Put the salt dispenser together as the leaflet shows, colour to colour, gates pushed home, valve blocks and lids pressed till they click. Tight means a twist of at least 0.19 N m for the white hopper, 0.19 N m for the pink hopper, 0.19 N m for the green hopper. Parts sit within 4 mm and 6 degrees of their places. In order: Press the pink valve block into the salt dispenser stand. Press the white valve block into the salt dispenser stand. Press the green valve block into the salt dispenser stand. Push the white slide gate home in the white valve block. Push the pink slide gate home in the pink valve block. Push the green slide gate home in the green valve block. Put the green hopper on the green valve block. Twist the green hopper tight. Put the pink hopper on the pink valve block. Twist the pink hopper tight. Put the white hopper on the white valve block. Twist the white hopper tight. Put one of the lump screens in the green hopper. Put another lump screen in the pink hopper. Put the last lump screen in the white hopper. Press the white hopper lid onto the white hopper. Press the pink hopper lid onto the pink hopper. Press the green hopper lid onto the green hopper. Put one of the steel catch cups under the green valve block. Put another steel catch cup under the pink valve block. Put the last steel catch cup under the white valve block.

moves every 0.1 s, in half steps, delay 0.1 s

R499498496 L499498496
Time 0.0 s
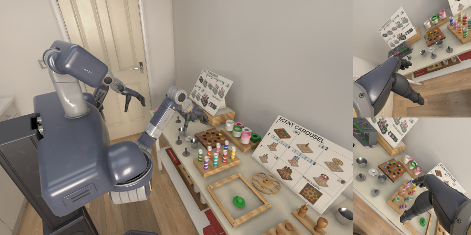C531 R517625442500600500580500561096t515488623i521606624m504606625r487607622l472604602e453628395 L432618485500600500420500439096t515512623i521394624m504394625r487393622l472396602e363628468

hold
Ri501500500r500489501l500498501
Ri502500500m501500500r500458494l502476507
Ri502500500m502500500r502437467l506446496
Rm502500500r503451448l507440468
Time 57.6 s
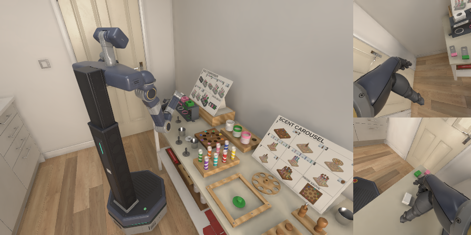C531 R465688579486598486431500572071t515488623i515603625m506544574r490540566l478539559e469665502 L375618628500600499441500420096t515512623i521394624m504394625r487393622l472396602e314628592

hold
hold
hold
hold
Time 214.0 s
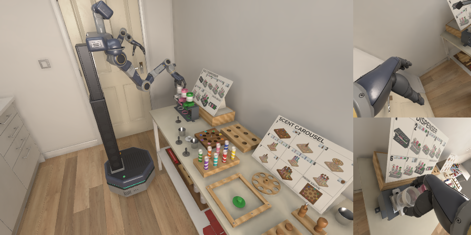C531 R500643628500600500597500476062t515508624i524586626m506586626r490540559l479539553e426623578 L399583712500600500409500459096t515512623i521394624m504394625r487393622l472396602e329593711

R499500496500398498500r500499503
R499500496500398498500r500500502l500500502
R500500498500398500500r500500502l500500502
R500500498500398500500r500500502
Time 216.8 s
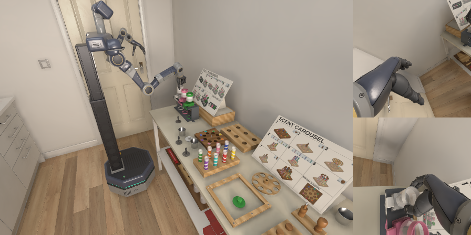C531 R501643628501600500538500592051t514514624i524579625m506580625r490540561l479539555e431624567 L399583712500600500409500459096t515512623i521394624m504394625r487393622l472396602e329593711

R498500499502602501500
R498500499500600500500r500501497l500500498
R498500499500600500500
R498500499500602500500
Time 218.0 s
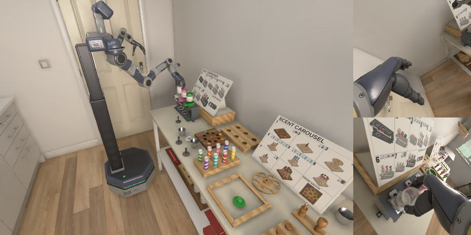C531 R501643628501600501572500431050t514513624i524579625m506579625r490542556l478541551e430615590 L400583712500600500409500459096t515512623i521394624m504394625r487393622l472396602e329593711

hold
R498498499500496500500t502517498i499492499m500491498r500501500
R498498499500494500500t501506500i499497500m500497500
R498498499500492500500t500499500i500501500m500501500r500499500
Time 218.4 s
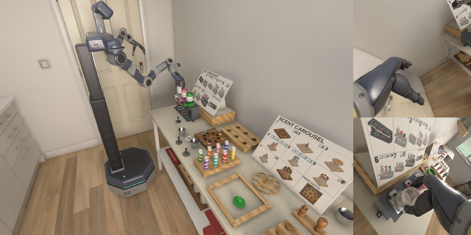C531 R501643628501600500573500432051t515513625i524579625m506580625r490542556l478541551e430615590 L399583712500600500409500459096t515512623i521394624m504394625r487393622l472396602e329593711

R498498499500488500500t499498500i500502500m500502500r500499500
R498500499500470500500t499497500i500503500m500503500
R500500498500446500500t499496500i500503500m500503500
R499500496500422500500t500496500i500504500m500504500r500500503l500499501
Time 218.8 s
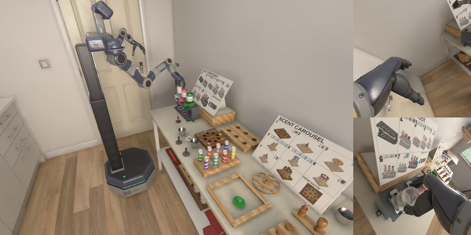C531 R501643629500600500584500446057t514510625i524582626m506583626r490541556l478541551e428619585 L399583712500600500409500459096t515512623i521394624m504394625r487393622l472396602e329593711

R499500494500406500500t501498500m500502500r500499503l500498505
R499498494500400498500i500501500r500499507
R499498496500398498500
R498500499500396500500r500500504l500501503
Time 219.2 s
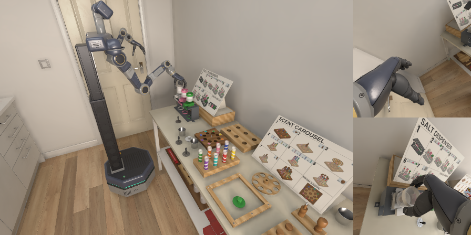C531 R501643628501600500599499515063t515508625i524585626m506586626r490540562l478539555e424626572 L399583712500600500409500459096t515512623i521394624m504394625r487393622l472396602e329593711

R500500498500398500500r500500502l500501503
R500500498500398500500r500500502l501500502
R499498496500398500500r500500502l501500501
R499498496500396502500l501500501
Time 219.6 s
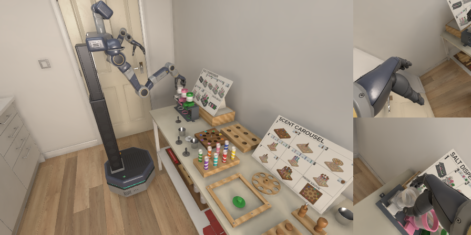C531 R500643628501600499559500581063t515508625i524585626m506586626r490540565l478540558e430624567 L399583712500600500409500459096t515512623i521394624m504394625r487393622l472396602e329593711

R499500496500396502500l500499501
R501498496500398502500
R499498496500400502500
R499496496500414500500
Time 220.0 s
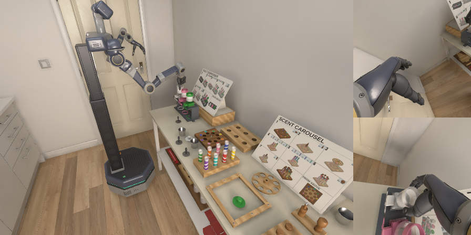C531 R501643628501600500485501599063t515508625i524585626m506586626r490540566l478539559e446613569 L399583712500600500409500459096t515512623i521394624m504394625r487393622l472396602e329593711

R499496496500436500500
R497498497500464500500
R497498497
hold
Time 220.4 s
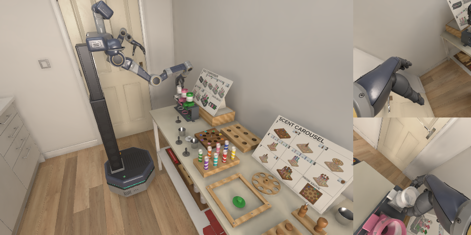C531 R501643628501600500447501585063t515508625i524585626m506586626r490540566l478539559e452605571 L399583712500600500409500459096t515512623i521394624m504394625r487393622l472396602e329593711

hold
R500500498500504502500t500503500i500496500m500496500
R500500498500506502500t500504500m500495500
R500498498500508500500i500496500m500494500
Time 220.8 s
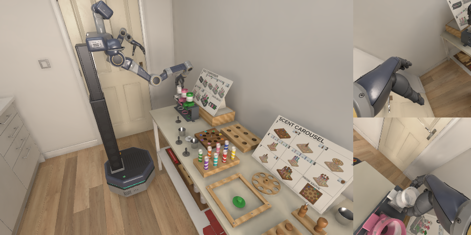C531 R501643628500600500448500586059t515509625i524583626m506583626r490540566l478539559e452605571 L399583712500600500409500459096t515512623i521394624m504394625r487393622l472396602e329593711

R497498497500508498500t500504500i500495500m500494500
R497500497502510500500t500504500i500495500m500498500
R499500496502516500500t500499500i500495500
R499500496500534500500t501505500i499498500m500496499
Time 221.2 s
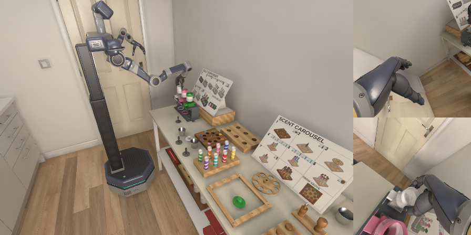C531 R500643628501600501455500589053t514511625i524579626m506580626r490540566l478539559e450608570 L399583712500600500409500459096t515512623i521394624m504394625r487393622l472396602e329593711

R499500496500554500500t502513499i499495499m500492498r500500497l501501498
R499500496500576500500t502522497i498491498m500488497
R499500496500592500500t502522496i499490498r500500497l501501497
R499498496502600500500t502522496i499488498m499486496r500500497
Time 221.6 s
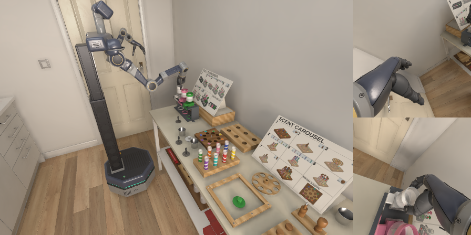C531 R501643628501600500501500600051t515513625i524578625m507579626r490540564l479540557e439619567 L399583712500600500409500459096t515512623i521394624m504394625r487393622l472396602e329593711

R500498498502602500500m499486497r500500497l500500498
R498498499502600500500r500500497l500500498
R497498497500600500500r500500497l500500498
R497498497500600500500
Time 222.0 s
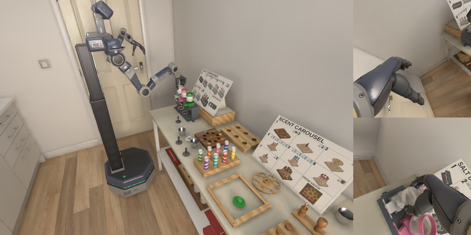C531 R501643628501600500570499571050t515513624i524578625m506579626r490540560l479540555e426626568 L399583712500600500409500459096t515512623i521394624m504394625r487393622l472396602e329593711

R498498499500600500500r500501497l500501498
R498498499500602500500
R497498497500602500500
R498498499500602500500r499501499l500501498
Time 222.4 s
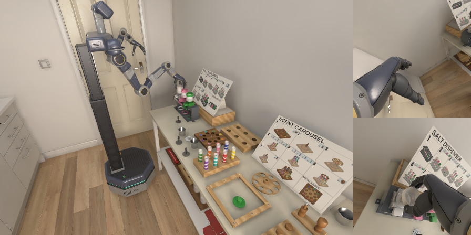C531 R501643628501600500600499502050t515513624i525578625m506579626r490541557l479541552e425624576 L399583712500600500409500459096t515512623i521394624m504394625r487393622l472396602e329593711

R498498499500598500500
R498498499500584500500
R498498499500564500500t501522497r500502499
R497498497500536500500
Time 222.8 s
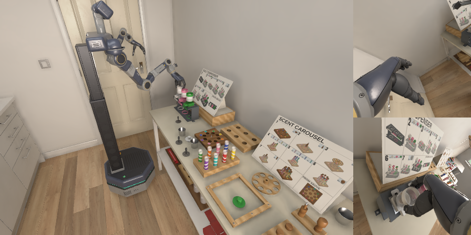C531 R501643628501600500579499438050t515513624i524578625m506579626r490542556l478542551e430616589 L399583712500600500409500459096t515512623i521394624m504394625r487393622l472396602e329593711

hold
hold
R498498499500496500500t501517498i499491499m500490498
R498498499500494500500t500506500i499497500m500496500
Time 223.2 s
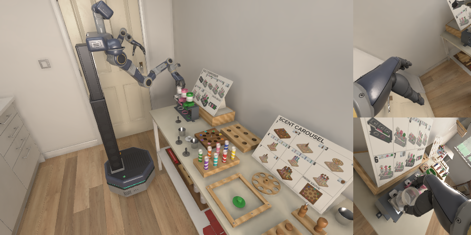C531 R501643628501600500572499431050t515513624i524578625m506579626r490543556l478542550e430615590 L399583712500600500409500459096t515512623i521394624m504394625r487393622l472396602e329593711

R498498499500492500500t500499500i500501500m500501500
R498498499500488500500t500498500i500502500m500502500
R498498499500468500500t499497500i500503500m500503500
R497498497500446500500t499496500i500503500m500503500
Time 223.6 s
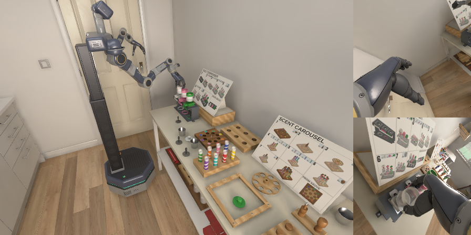C531 R501643628501600500578499438055t515511625i524581625m506582626r490543556l478542550e429617587 L399583712500600500409500459096t515512623i521394624m504394625r487393622l472396602e329593711

R497500497500422500500t500497500i500504500m500504499r500498504l500498504
R499500496500406500500r500499503l500499503
R499500496500400500500r500498506l501498505
R499500496500398500500r500499504
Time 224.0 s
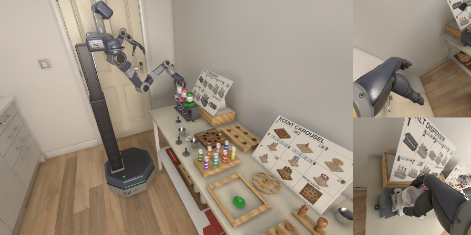C531 R500643628500600500600500495062t515508625i524585625m506586625r490542559l478540553e425625575 L399583712500600500409500459096t515512623i521394624m504394625r487393622l472396602e329593711

R499498496500396500500r500500504l500500502
R501498498502396500500i499500500r500500502l500500502
R501500498502398500500m500499500r500500502l501499502
R499500496500398500500r500500502l501499503
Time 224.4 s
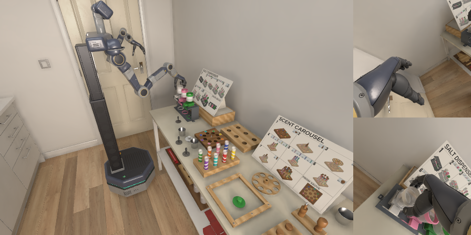C531 R501643628501600500574500568063t515508625i524585625m506586625r490541564l478539557e427626568 L399583712500600500409500459096t515512623i521394624m504394625r487393622l472396602e329593711

R499498496500398500500r500500502
R499498496500398502500r500499501
R499498496500396502500r500499501
R499498496500400502500
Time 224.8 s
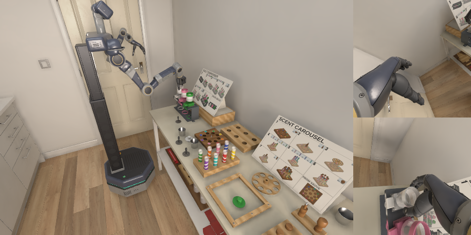C531 R500643628501600499504500600062t515508625i523585625m506585625r490541566l479539559e442617568 L399583712500600500409500459096t515512623i521394624m504394625r487393622l472396602e329593711

R499496496500416502500
R499496496500434500500
R497498497500464500500
R497498497500488500500
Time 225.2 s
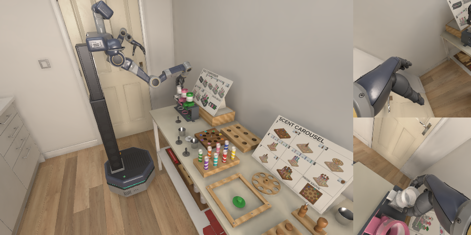C531 R501643628501600500449501586062t515508625i523585625m506585625r490540566l479539560e452606571 L400583712500600500409500459096t515512623i521394624m504394625r487393622l472396602e329593711

hold
hold
R500500498500506500500t500504500i500496500m500496500
R500500498500508500500i500495500m500495500
